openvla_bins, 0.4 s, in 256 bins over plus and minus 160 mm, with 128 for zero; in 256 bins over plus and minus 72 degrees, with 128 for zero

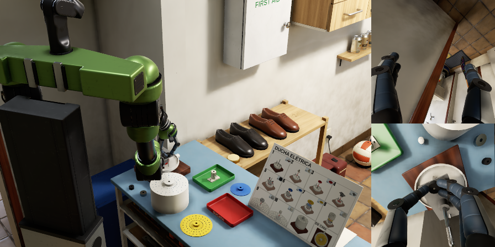R -82 139 2055, 1 88 48, -94 18 -30, 15, tips 0 -16 144, 12 16 146, -12 17 146. L -836 -44 2183, -20 56 81, -37 72 -59, 126, tips 0 75 145, 12 -74 147, -12 -74 147. Base. Camera 2129, -2 -87 -49

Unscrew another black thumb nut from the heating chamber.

128 128 129 128 78 100 1 128 123 130 128 131 129 128 133 130 128 128 128 128 128 128 255 128 128 128 128 128 128 128 128 128 128 128 128
